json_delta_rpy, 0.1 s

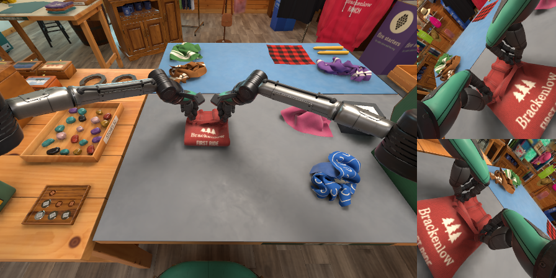R 626 -59 44, 0 0 -100, 90 44 0, 0, tips 16 38 125, 22 53 126, 4 54 125, -13 50 122, -28 52 110. L 628 62 46, 0 0 -100, -90 44 0, 0, tips 15 -42 124, 22 -50 125, 6 -54 125, -13 -49 122, -28 -52 110. Base. Head 0 43. Camera 133 0 499, 65 0 -76, 0 -100 0

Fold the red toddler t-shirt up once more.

{"right": {"position": {"x": 2.0, "y": 0.3, "z": -0.3}, "grip": 0.21, "thumb": {"thumb_x": -1.0, "thumb_y": -8.4, "thumb_z": 0.8}, "index": {"index_x": 0.0, "index_y": 7.0, "index_z": 1.1}, "middle": {"middle_x": -0.2, "middle_y": 4.4, "middle_z": 0.8}, "ring": {"ring_x": -0.2, "ring_y": 6.2, "ring_z": -0.1}, "little": {"little_x": 0.7, "little_y": 3.5, "little_z": -0.7}}, "left": {"position": {"x": 1.7, "y": -0.1, "z": 0.4}, "grip": 0.20, "thumb": {"thumb_x": -0.1, "thumb_y": 8.9, "thumb_z": 1.8}, "index": {"index_x": -1.9, "index_y": -6.7, "index_z": 0.1}, "middle": {"middle_x": 0.1, "middle_y": -4.4, "middle_z": -0.1}, "ring": {"ring_x": -0.2, "ring_y": -3.9, "ring_z": -0.1}, "little": {"little_x": 1.7, "little_y": -2.2, "little_z": -0.7}}}
